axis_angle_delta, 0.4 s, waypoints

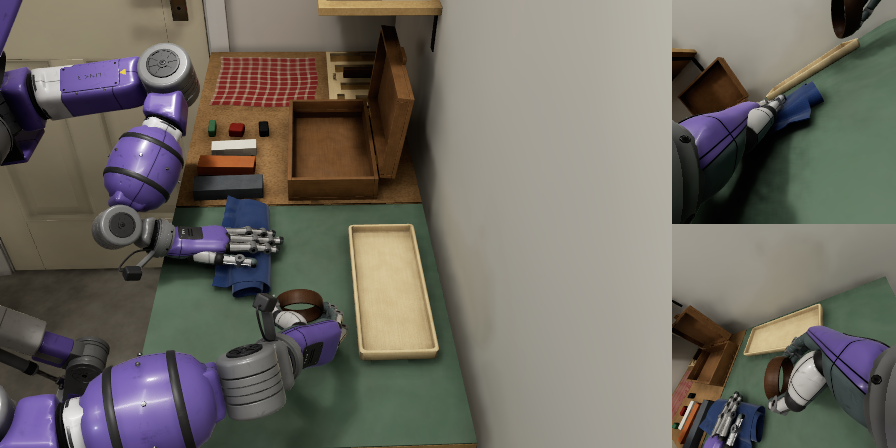R 629 -181 938, -26 89 -38, 93 12 -36, 65, tips 14 10 124, 21 89 126, 4 91 126, -13 85 122. L 504 6 811, 38 5 -92, -90 -23 -38, 29, tips 56 -104 74, 27 -143 97, 5 -154 101, -18 -145 97. Base. Camera 649 -789 1634, 4 75 -66, 100 -4 2

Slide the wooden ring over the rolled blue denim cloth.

right position: 0.0 0.0 0.0; gripper: 5.0; thumb: 0.1 1.5 -0.1; index: -0.1 -0.9 0.0; middle: 0.0 -0.6 -0.1; ring: 0.0 0.0 0.0
left position: 0.9 -0.3 -0.2; rotation: 0.04 -0.04 1.00 1.2; gripper: 3.0; thumb: 0.0 0.0 0.1; index: 0.0 0.0 0.0; middle: 0.0 -0.1 -0.1; ring: 0.0 0.0 0.0
base: 0.0 0.0 0.0
